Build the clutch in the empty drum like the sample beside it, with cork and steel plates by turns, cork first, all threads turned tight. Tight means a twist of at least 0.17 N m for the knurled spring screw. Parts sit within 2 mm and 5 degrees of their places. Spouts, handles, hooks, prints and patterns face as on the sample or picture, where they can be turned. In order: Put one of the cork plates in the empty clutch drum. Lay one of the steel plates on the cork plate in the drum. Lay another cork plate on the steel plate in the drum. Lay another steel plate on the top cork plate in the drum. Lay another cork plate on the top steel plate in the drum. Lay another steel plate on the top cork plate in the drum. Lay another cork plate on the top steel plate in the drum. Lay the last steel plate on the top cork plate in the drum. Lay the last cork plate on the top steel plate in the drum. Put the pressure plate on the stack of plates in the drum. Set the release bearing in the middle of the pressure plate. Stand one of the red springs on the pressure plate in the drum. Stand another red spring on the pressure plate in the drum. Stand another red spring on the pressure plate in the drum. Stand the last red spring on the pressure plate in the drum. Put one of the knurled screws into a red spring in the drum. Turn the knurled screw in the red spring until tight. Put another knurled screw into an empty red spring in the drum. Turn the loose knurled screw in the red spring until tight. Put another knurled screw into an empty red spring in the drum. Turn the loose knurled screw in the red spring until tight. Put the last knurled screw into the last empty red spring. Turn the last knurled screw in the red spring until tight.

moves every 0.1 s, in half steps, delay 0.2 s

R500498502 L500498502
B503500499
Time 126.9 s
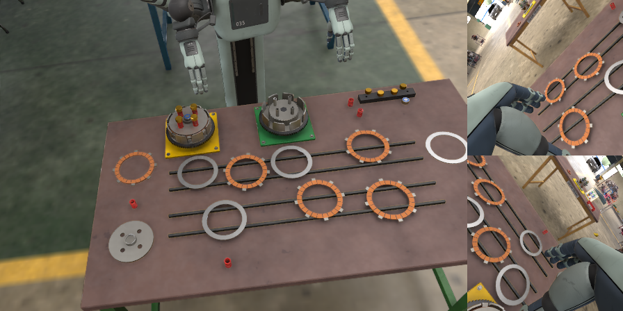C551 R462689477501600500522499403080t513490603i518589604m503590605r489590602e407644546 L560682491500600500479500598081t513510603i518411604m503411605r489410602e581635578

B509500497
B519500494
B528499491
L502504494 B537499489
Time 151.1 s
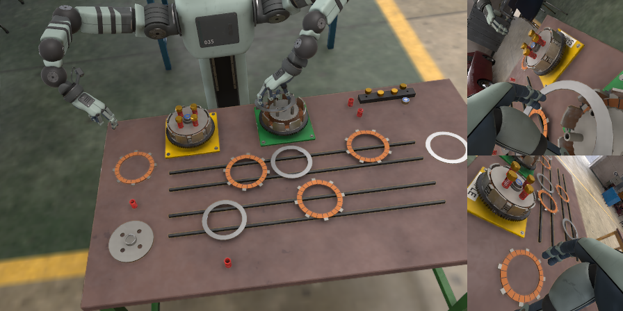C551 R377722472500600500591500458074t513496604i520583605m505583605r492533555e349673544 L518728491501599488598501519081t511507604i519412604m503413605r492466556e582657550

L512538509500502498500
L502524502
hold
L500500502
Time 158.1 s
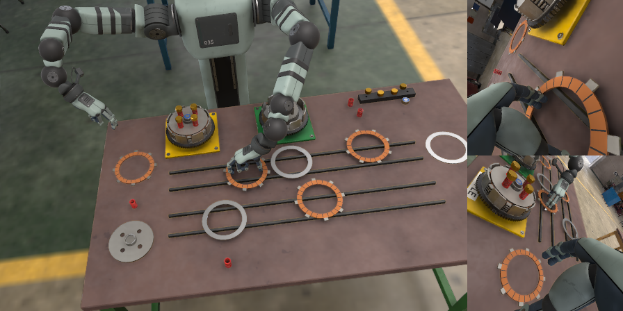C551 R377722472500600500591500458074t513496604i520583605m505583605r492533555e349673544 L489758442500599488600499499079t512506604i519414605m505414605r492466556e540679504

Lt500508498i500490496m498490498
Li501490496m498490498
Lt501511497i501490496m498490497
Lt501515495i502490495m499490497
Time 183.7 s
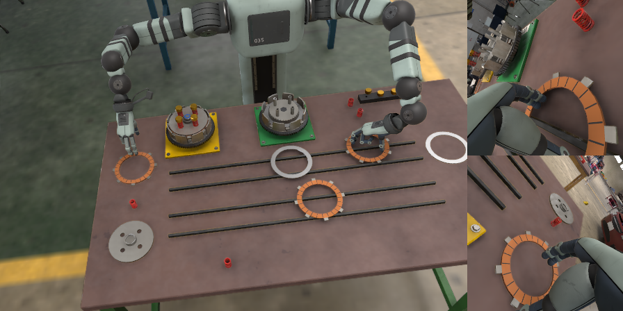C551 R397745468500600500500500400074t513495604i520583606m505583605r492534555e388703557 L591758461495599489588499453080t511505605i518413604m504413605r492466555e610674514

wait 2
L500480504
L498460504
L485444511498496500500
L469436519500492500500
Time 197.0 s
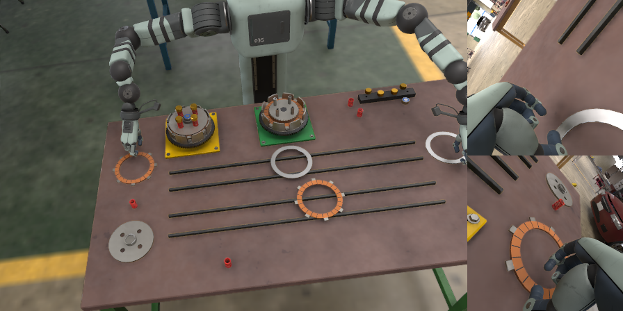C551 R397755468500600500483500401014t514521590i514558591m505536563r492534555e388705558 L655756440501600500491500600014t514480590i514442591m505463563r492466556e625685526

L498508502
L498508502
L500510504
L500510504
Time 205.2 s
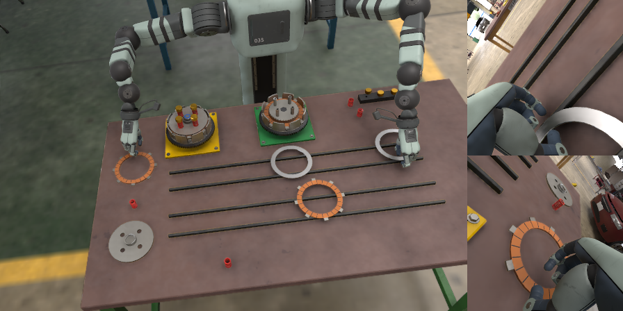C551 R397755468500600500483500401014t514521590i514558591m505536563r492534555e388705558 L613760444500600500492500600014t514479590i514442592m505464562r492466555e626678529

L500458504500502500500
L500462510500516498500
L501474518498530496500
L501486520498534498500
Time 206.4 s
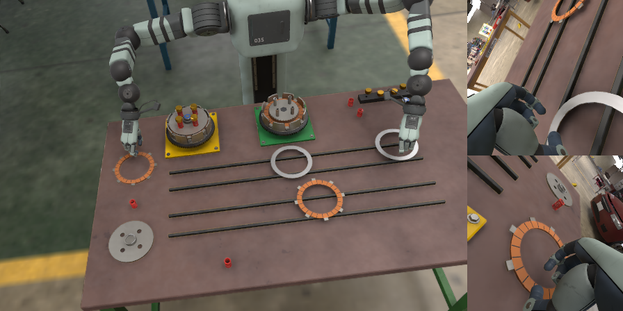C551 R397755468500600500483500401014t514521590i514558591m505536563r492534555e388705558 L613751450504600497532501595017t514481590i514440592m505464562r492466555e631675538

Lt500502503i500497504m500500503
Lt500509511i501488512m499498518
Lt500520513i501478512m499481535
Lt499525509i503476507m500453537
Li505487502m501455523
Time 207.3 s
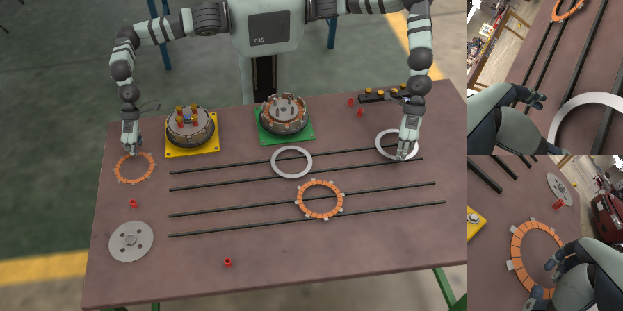C551 R397755468500600500483500401014t514521590i514558591m505536563r492534555e388705558 L613751450504600497532501595081t513509604i519411604m505415606r492466555e631675538

L502494510500516498500i500504501m500504499
L501492516498528498500i500504501m500504500
L501492520498534498500m500501500e507506512
L501496522498536496500t500494501i500499500m500502501r500500499
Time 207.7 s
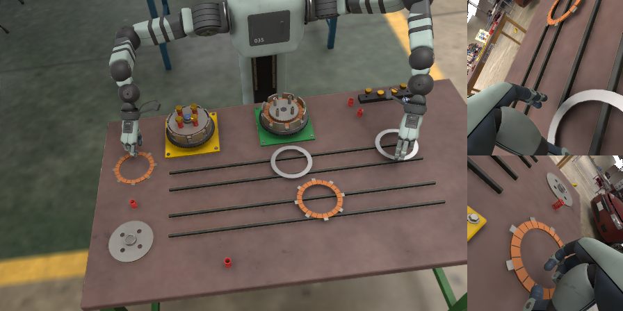C551 R397755468500600500483500401014t514521590i514558591m505536563r492534555e388705558 L613751451505600497539501592078t513505605i520415606m505414605r492466555e631675538

L501498520498536496500t499500500i500496499m500501500r500500501
L501498520498538498500i500499499m500502500r500500501
L501500520498538498500t500497501i500499500m500502500r500500499
L501502520498536496500t500488501i500503501m500505500r500500497
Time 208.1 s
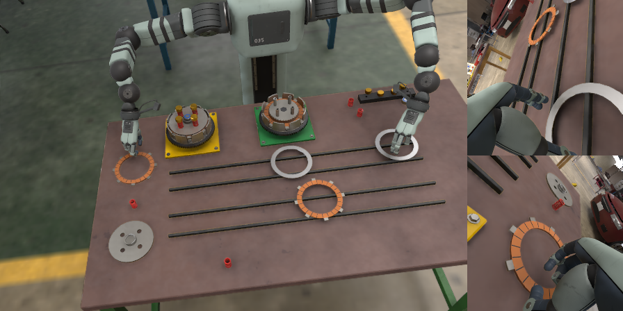C551 R397755468500600500483500401014t514521590i514558591m505536563r492534555e388705558 L613750455506600494563501578074t513502605i520416606m505416606r492466556e632675541

L501506520498534496500t500502500i500500499m500500499r500501500
L499508518498532498500t500501500i500501500m500501500r500500501
L499506512498520498500t500507498i500499499m500498500
hold
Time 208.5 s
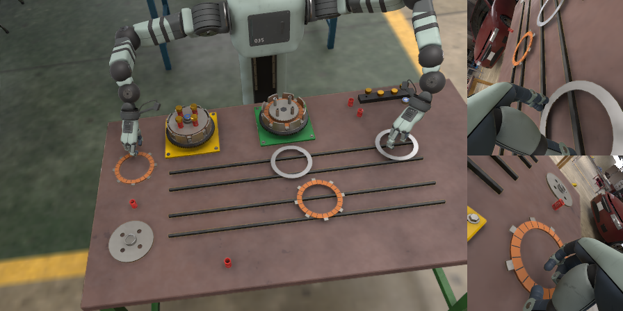C551 R397755468500600500483500401014t514521590i514558591m505536563r492534555e388705558 L613751459507599490583500556069t512501606i519419607m505419605r492467555e632674540

Li500498499
Li500498499m500499500
L502500502t500501500i500498499
L502512504
L500526508
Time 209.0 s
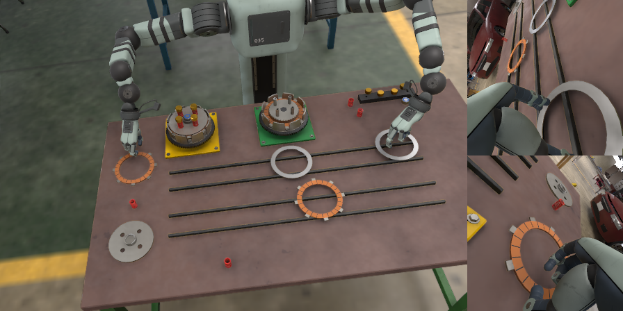C551 R397755468500600500483500401014t514521590i514558591m505536563r492534555e388705558 L613752460507599490585499553072t512504604i519421607m505418605r492466555e632674540

L500530508i501497499
L500524504
L500514502i500497499
Li500497499
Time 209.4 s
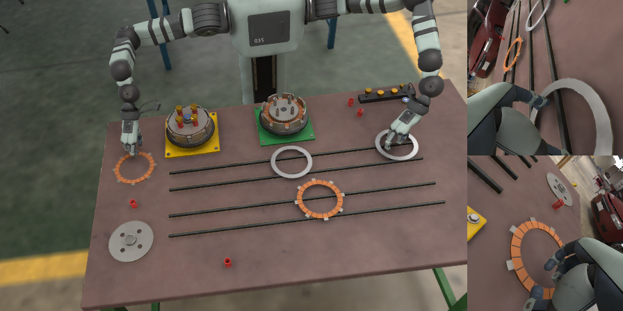C551 R397755468500600500483500401014t514521590i514558591m505536563r492534555e388705558 L613757461507599490585499553072t512504604i519423607m505417605r492466555e632677539

hold
Li500497499
Lt499506499i498495499m498494500
Lt499509498i499495499m498490498
Lm499490498
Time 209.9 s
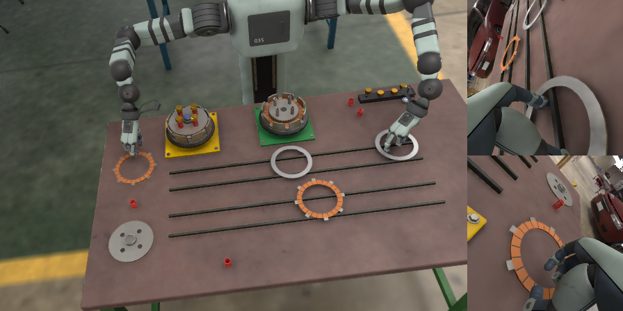C551 R397755468500600500483500401014t514521590i514558591m505536563r492534555e388705558 L613758461507599490585499553072t512505604i519423608m505417605r492466555e632677539

Lt499511496i500495499m499490498
Lt499514494i500495499m499490498
Lt499515494m498490498
Lt500517492i500495498
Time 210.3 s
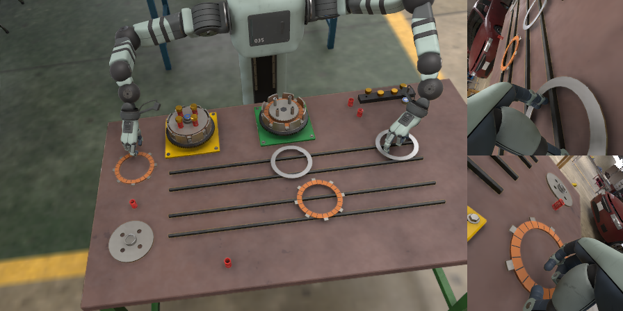C551 R397755468500600500483500401014t514521590i514558591m505536563r492534555e388705558 L613758461507599490585500553079t511507604i518417606m504414605r492466555e632677539

Lt501519491i501494498m498490498
Li501492497m499490498
hold
hold
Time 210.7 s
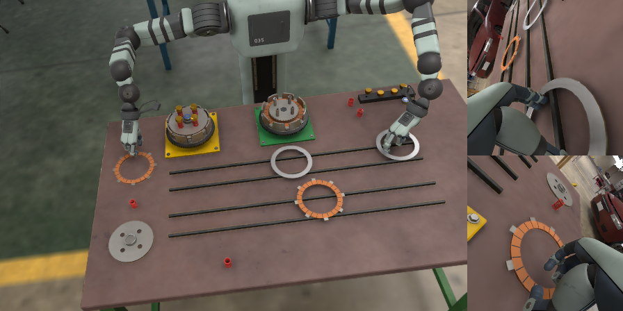C551 R397755468500600500483500401014t514521590i514558591m505536563r492534555e388705558 L613758461507599490585500553081t510509603i518415606m503415605r492466555e632677539

L500480504
L496460504
L478442509500504500500
L455434518502506500500
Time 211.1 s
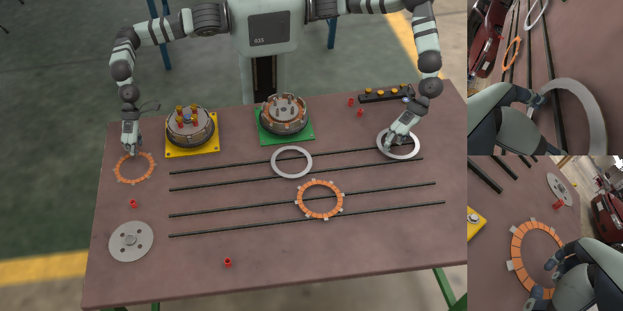C551 R397755468500600500483500401014t514521590i514558591m505536563r492534555e388705558 L613755461507599490584500554081t510509603i518416606m503416605r492466555e632676540

L433432527500508500500e501474522
L416438534500512502500e501480520
L408450538500514502500
L404458538500514500500
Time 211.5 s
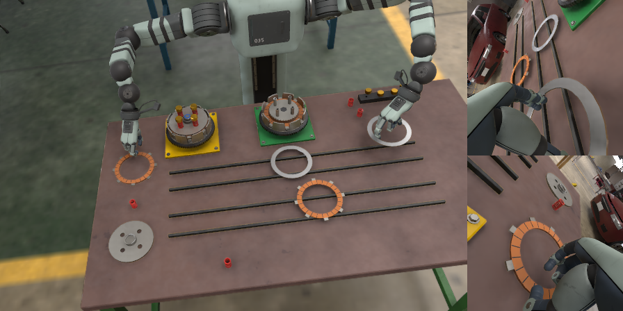C551 R397755468500600500483500401014t514521590i514558591m505536563r492534555e388705558 L602742465507599489587499549081t510509603i518416606m503416605r492466555e632670544

L400462538500514500500
L400466540500512502500
L400472542500512502500
L398474542500514502500
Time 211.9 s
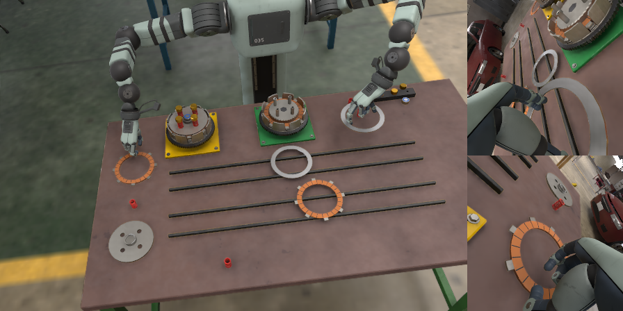C551 R397755468500600500483500401014t514521590i514558591m505536563r492534555e388705558 L580733473505599489592500540081t510509603i518416606m503416605r492466555e631665546

L398478540500514502500e473478471
L398482540500514500500
L398486542500514500500
L398490542500514502500
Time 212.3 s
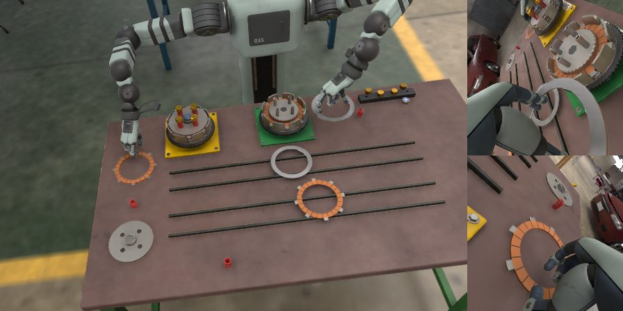C551 R397755468500600500483500401014t514521590i514558591m505536563r492534555e388705558 L558728482504599489595500531081t510509603i518416606m503416605r492466555e626660543

L398496542500514502500
L400502540500514502500
L412514536500512502500
L433528529500510502500
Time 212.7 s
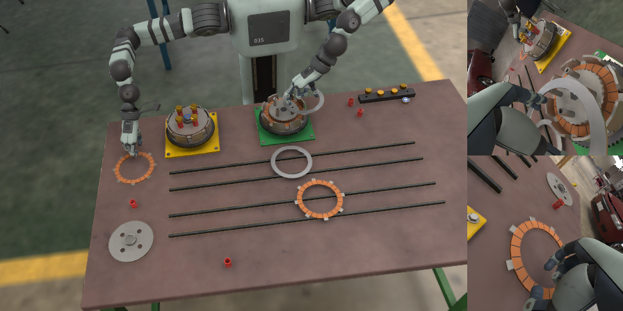C551 R397755468500600500483500401014t514521590i514558591m505536563r492534555e388705558 L535727490502599488598500520081t510509603i518416606m503416605r492466555e616653534

L463538518e472516459
L490540508
L504526502
hold
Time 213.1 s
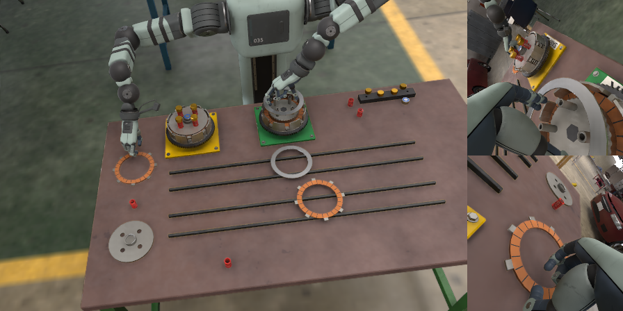C551 R397755468500600500483500401014t514521590i514558591m505536563r492534555e388705558 L522734495501599488599501515081t510509603i518416606m503416605r492466555e606652524

hold
hold
L500508502498500500500
L500518502
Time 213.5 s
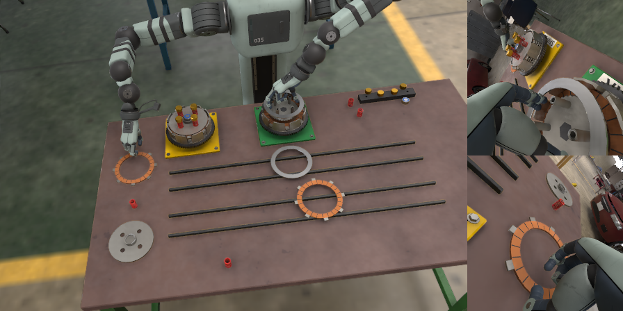C551 R397755468500600500483500401014t514521590i514558591m505536563r492534555e388705558 L523736495501599488599501515081t510509603i518416606m503416605r492466555e606654522

L502522502498500500500
L502518502
L502508502
hold
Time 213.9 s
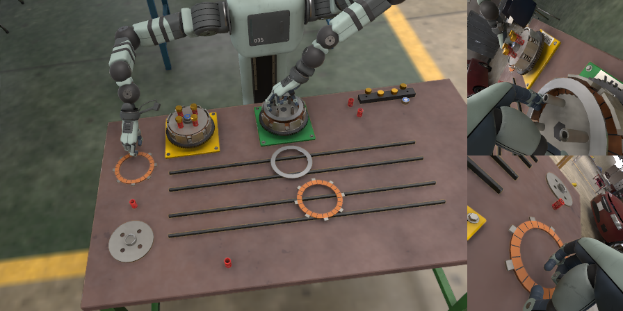C551 R397755468500600500483500401014t514521590i514558591m505536563r492534555e388705558 L522740495501599487599501515081t510509603i518416606m503416605r492466555e605655520

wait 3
L504500502
hold
hold
L502498502
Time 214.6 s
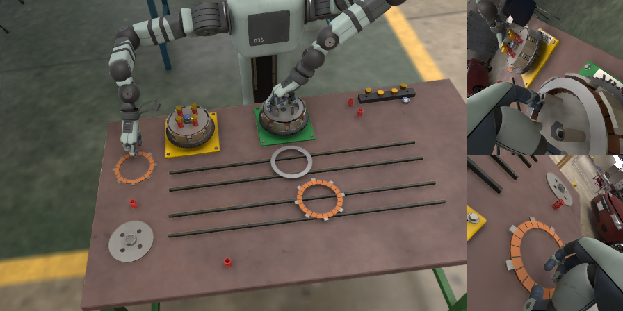C551 R397755468500600500483500401014t514521590i514558591m505536563r492534555e388705558 L523741495501599487599501515081t510509603i518416606m503416605r492466555e605656520

hold
Lt503498501i502499499m502502500
Lt503494501i502502499m502503500
hold
Lt501495500m501502500
L502500502t500495501i500501500m500503500
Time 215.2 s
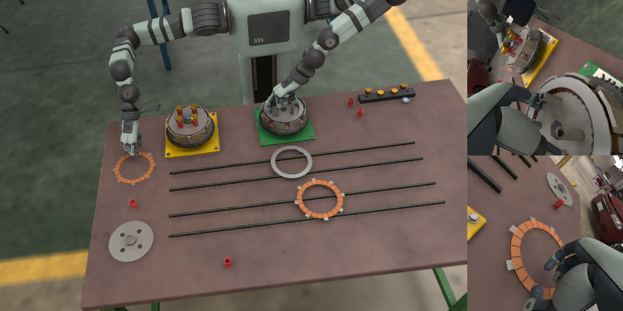C551 R397755468500600500483500401014t514521590i514558591m505536563r492534555e388705558 L523741495501599487599501515079t512508604i519416606m504417605r492466555e605656520

Lt500499500m500501500
hold
Lm500499500
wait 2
L502474502t500502500i500498500m500498500
L502450498
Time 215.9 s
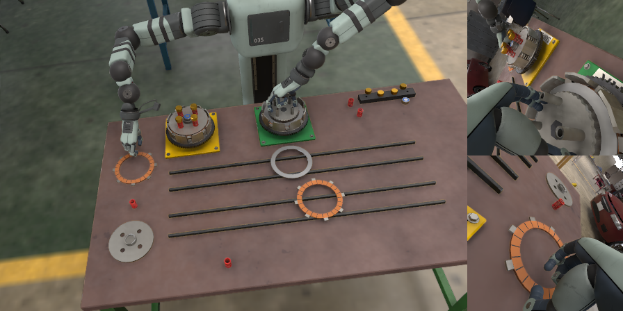C551 R397755468500600500483500401014t514521590i514558591m505536563r492534555e388705558 L523741495501599487599501515071t513502604i520419606m505419605r492466555e605656520

L507442476500492500500
L514448451500484500500
L521466421500478500500
L526486401500472500500
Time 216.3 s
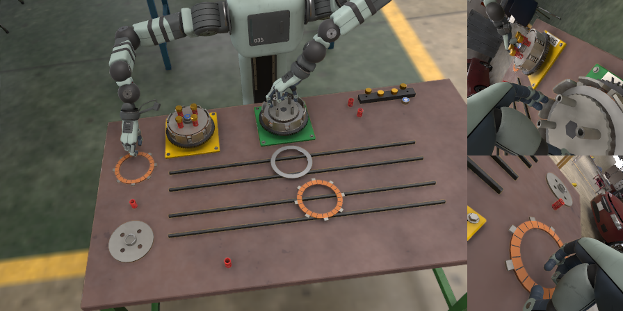C551 R397755468500600500483500401014t514521590i514558591m505536563r492534555e388705558 L523733493501599487599501517075t513504604i520417605m505418605r492466555e606652524

L529498393500470500500e483516475
L529504395500468498500e479520469
L529508395500468498500
L526512397500470500500
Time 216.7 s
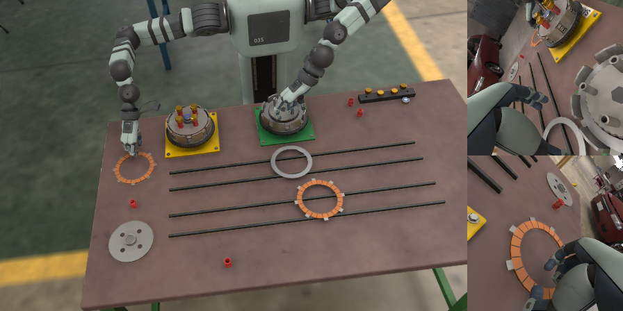C551 R397756468500600500483500401014t514521590i514558591m505536563r492534555e388705558 L528728473503599488593501536075t513504604i520417605m505417605r492466555e604652522

L528516397498470500500
L528520397498470500500
L528524397500470500500
L526528399500470498500
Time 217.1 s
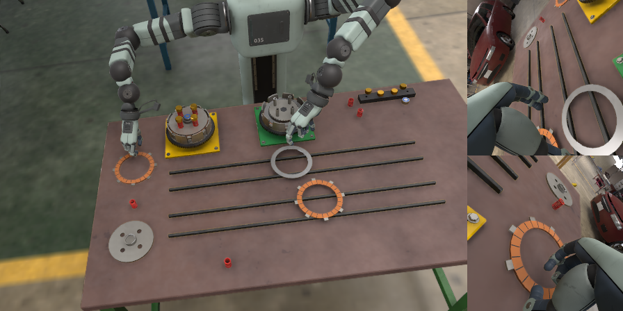C551 R397755468500600500483500401014t514521590i514558591m505536563r492534555e388705558 L534731449507599490583500556075t513504604i520417605m505417605r492466555e597657515

L526534401498470498500
L526538405498472500500
L523546419498476500500
L519550437498482500500
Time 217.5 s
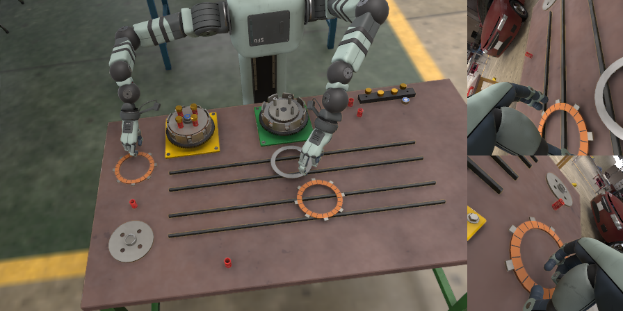C551 R397755468500600500483500401014t514521590i514558591m505536563r492534555e388705558 L540738427509599493568499574075t513504604i520417605m505417605r492466555e586665506

L512548460498488500500
L507540482498494500500
L504522496
hold
